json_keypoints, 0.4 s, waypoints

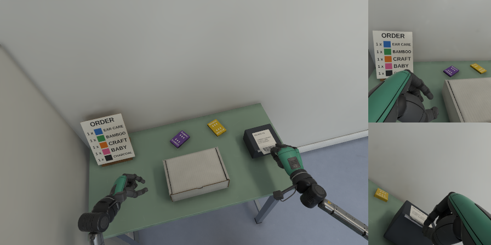R 700 -195 96, 68 6 -73, 73 6 68, 0, tips 15 39 124, 17 51 124, 7 44 73, -10 40 65, -21 39 59. L 631 315 155, 16 -63 -76, -97 -24 -1, 7, tips 15 -31 124, 15 -62 125, 6 -44 75, -10 -40 66, -21 -39 60. Base. Camera 308 149 933, 59 -2 -81, -14 -99 -8
{"right": {"points": [618.9, -202.9, 184.0, 693.1, -195.9, 89.5, 707.6, -194.7, 103.1], "thumb": [15.2, 38.8, 123.6], "index": [16.9, 50.5, 124.1], "middle": [6.6, 43.6, 73.2], "ring": [-9.7, 40.2, 65.4], "little": [-21.2, 39.4, 59.1]}, "left": {"points": [611.3, 390.2, 246.5, 617.7, 311.4, 155.2, 644.2, 318.0, 155.5], "thumb": [14.9, -30.9, 124.2], "index": [15.3, -62.5, 125.2], "middle": [6.4, -43.9, 74.5], "ring": [-9.6, -40.3, 65.8], "little": [-21.4, -39.2, 59.6]}, "base": [0.0, 0.0, 0.000]}

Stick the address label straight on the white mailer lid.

{"right": {"points": [607.1, -204.2, 228.7, 681.2, -197.2, 134.1, 695.8, -196.0, 147.7], "thumb": [15.3, 37.5, 124.8], "index": [16.2, 52.3, 125.8], "middle": [6.6, 43.9, 74.3], "ring": [-9.6, 40.1, 66.2], "little": [-21.2, 39.4, 59.3]}, "left": {"points": [611.1, 390.2, 246.7, 617.5, 311.4, 155.3, 644.1, 318.0, 155.7], "thumb": [14.5, -30.6, 124.3], "index": [15.0, -63.0, 125.2], "middle": [6.3, -43.9, 74.3], "ring": [-9.6, -40.4, 66.3], "little": [-21.2, -39.0, 59.8]}, "base": [-0.1, 0.0, 0.000]}
